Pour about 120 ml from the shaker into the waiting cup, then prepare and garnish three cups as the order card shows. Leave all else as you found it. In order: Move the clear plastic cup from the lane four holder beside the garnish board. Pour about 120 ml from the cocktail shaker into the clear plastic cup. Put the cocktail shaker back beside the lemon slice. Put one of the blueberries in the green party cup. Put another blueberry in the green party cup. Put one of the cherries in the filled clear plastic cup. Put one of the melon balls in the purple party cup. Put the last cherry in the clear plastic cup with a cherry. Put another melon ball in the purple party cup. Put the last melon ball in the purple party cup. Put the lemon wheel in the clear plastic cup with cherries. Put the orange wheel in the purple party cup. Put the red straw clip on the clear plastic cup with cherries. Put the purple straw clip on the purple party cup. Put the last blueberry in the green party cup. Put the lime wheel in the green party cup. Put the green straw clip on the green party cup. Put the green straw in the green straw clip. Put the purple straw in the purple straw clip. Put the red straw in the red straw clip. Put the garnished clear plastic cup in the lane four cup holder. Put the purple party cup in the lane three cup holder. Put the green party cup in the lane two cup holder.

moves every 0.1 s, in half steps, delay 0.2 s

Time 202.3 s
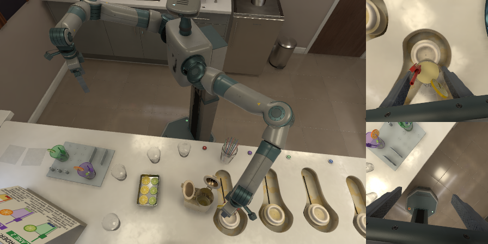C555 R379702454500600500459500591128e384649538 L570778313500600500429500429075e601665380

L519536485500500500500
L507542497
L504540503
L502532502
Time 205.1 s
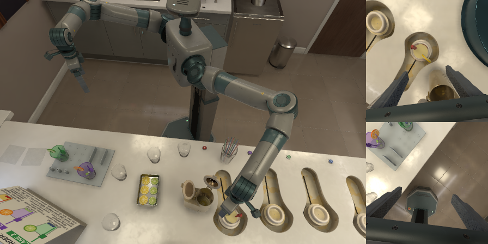C555 R379702454500600500459500591128e384649538 L558743314501600500429500429096e602654385

L399444529
L388464531
L381480534
L375492537
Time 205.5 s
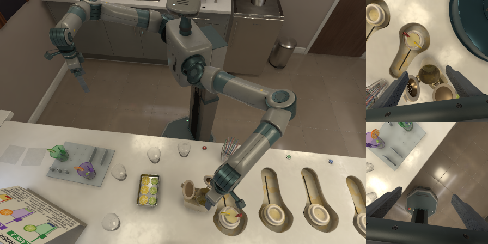C555 R379702454500600500459500591128e384649538 L540732319501600500430500429096e597651381

L373496536
L373498536
L373498536
L372498538
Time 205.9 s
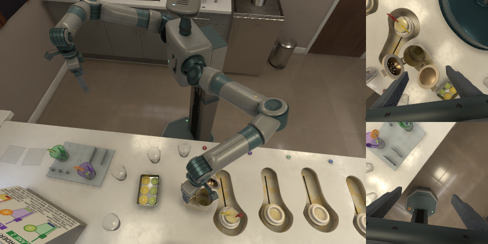C555 R379702454500600500459500591128e384649538 L517731325501600500430500429096e588656372

L383498534
L405498528
L424498522
L437498520
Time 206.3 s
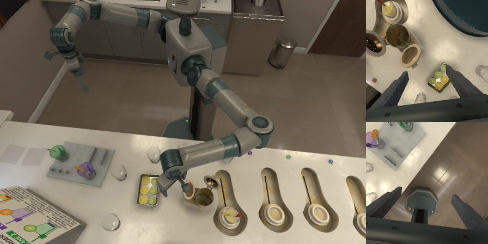C555 R379702454500600500459500591128e384649538 L496731330501600500429500429096e576670361

L441500521e414652459
L439500521e403640467
L435500520e403600475
L431498521e412554481
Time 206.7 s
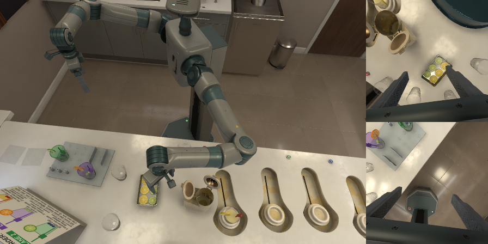C555 R380702453500600500459500591128e384649538 L485731333500600500430500429096e562692354

L424498524e420518482
L415496526e418504484
L407494529e405504486
L392494532e390502489
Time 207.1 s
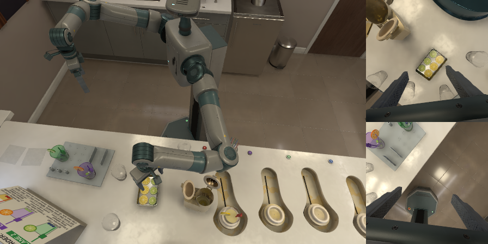C555 R379703454500600500459500591128e384649538 L471732337500600500430500429096e548699350

L381498534e383502494
L375504537e382490498
L375508537e390476501
L379518536e399468505
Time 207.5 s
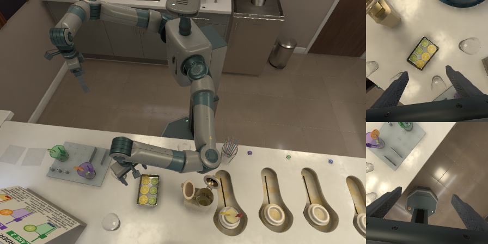C555 R379702453500600500459500591128e384649538 L450732342501600501429501429096e527698349

L383528534e402470510
L388542533e408488515
L390552532e404506520
L390562530
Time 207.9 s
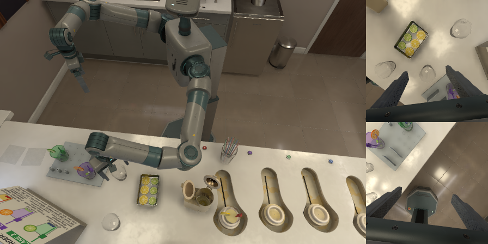C555 R379702454500600500459500591128e384648538 L428736348501600500429501429096e510693350

L390564532
L392566532
L392564532
L394566532
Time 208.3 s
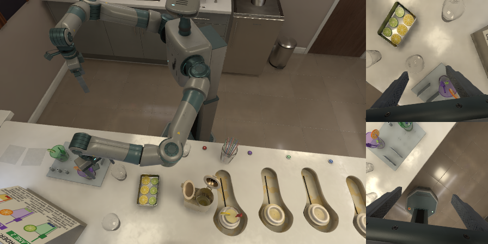C555 R379702453500600500459500591128e384649538 L408748353501600500429501429096e492697356

L394564532
L398562531
L407558527
L431546521
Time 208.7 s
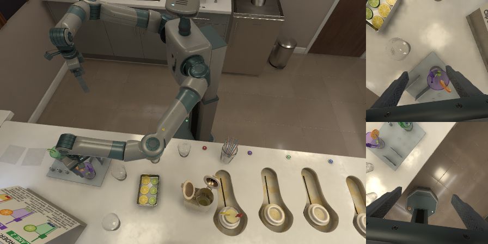C555 R379702454500600500459500591128e384649538 L389759358501600501429501429096e473701365

L454530516
L478516508
hold
L502500502
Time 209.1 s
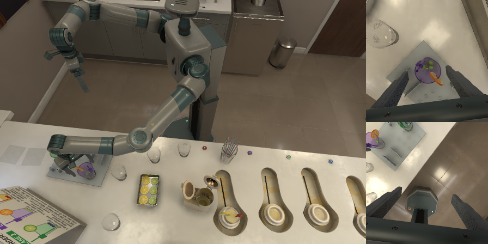C555 R379702454500600500459500591128e384648538 L378766361501600500429501429096e463703373

hold
hold
L499508506
L498520510
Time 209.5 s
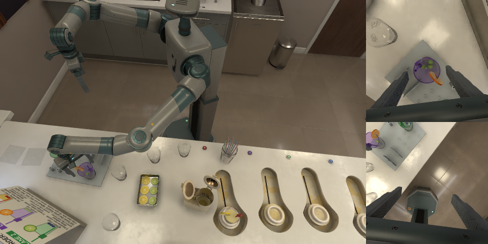C555 R379702454500600500459500591128e384649538 L378766361500600500429500429096e463703373

L498536512
L498548510500500502497
L498556508
L501560506500500500497e489524516
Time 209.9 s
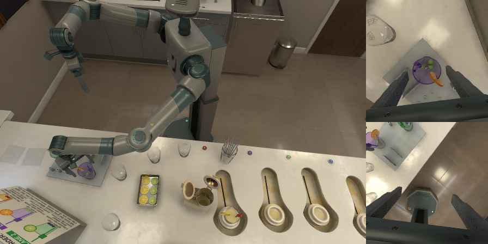C555 R379702454500600500459500591128e384649538 L378772362500600500429500429093e463707374

L501548504
L504536503
L504518503
hold
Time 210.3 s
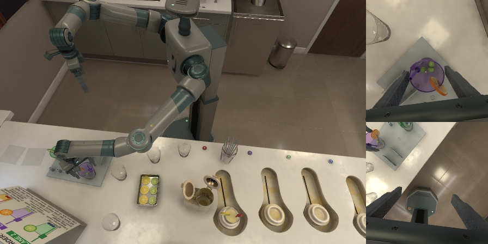C555 R379702454500600500459500591128e384648538 L377782362500600500430500429090e462710375

hold
L501496504500500502497
hold
L502496502500500500497
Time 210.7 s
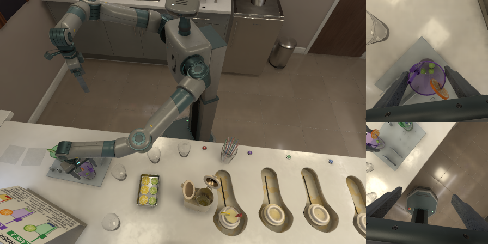C555 R379702454500600500459500591128e384648538 L378783362500600500429500429087e463711375

hold
L502496502500500500497
L501498504
L501498504500500500497
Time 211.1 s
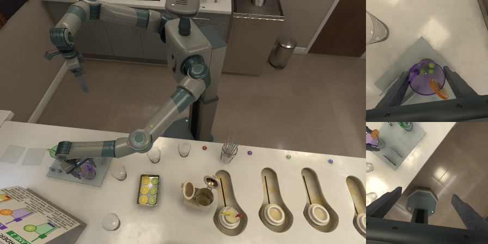C555 R379702454500600500459500591128e384648538 L377783362500600500429500429081e463711375

hold
L503496505498500500497
hold
hold
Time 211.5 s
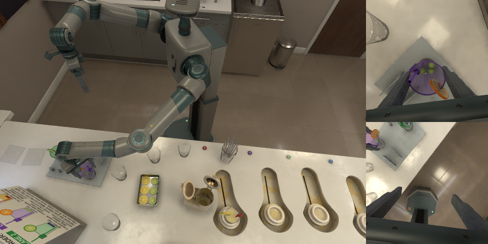C555 R379702454500600500459500591128e384648538 L377783362500600500429500429077e462711375

L502498502500500500497
hold
hold
hold
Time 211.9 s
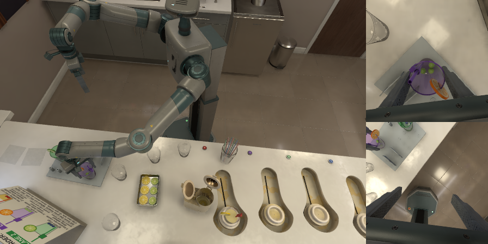C555 R379702454500600500459500591128e384648538 L377783362500600500429500429075e462711375

L502484502
L503468505
L507446507
L516430513
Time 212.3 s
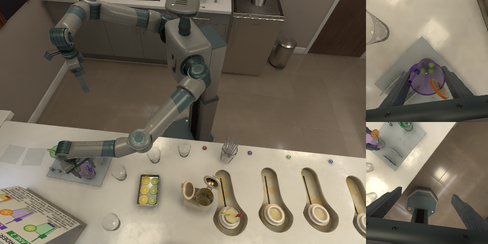C555 R379702453500600500459500591128e384649538 L377781362500600500429500429075e463710375

L537416530
L558408546
L573404555
L576402558e552468461
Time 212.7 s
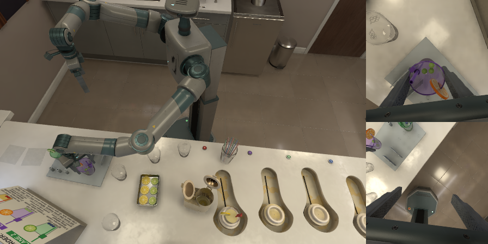C555 R379702454500600500459500591128e384648538 L383767366499600499429499429075e469706369

L576404560e545466468
L576404560e543448470
L576404560e544440472
L581406556e546424472
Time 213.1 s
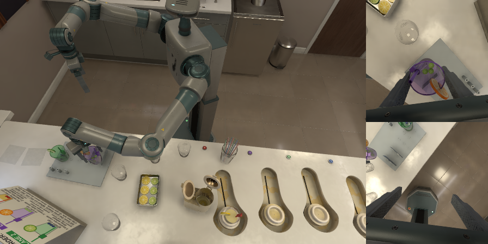C555 R379702454500600500459500591128e384649538 L396750376499600499429498429075e479699362

L586418549e550434473
L594432539e560436475
L603450524e575458472
L614466510e589474470
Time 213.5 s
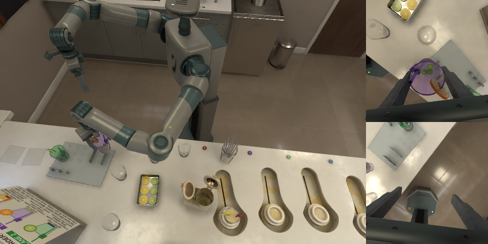C555 R379702454500600500459500591128e384648538 L411736385499600499429498429075e490687356

L623480497
L630490491
L633496487
L633498485
